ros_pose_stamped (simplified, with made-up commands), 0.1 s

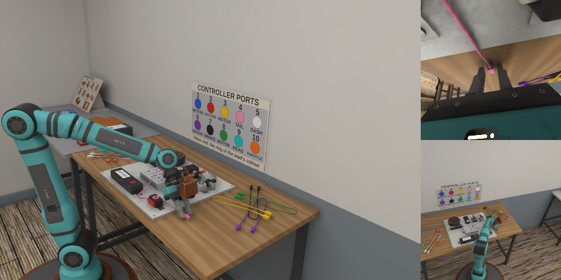R 325 -395 20, -5 -53 -85, 100 -10 0, 27. Base. Camera -463 -1189 725, 72 61 -33, 66 -75 3
pose: {position: {x: 0.3247, y: -0.3947, z: 0.0200}, orientation: {x: 0.712, y: 0.645, z: -0.204, w: 0.186}}
gripper: {position: 0.0268}
base: {forward: 0.0000, left: 0.0000, turn_left: 0.000}

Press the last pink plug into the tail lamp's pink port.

pose: {position: {x: 0.3247, y: -0.3970, z: 0.0170}, orientation: {x: 0.713, y: 0.645, z: -0.202, w: 0.187}}
base: {forward: -0.0001, left: 0.0000, turn_left: 0.000}
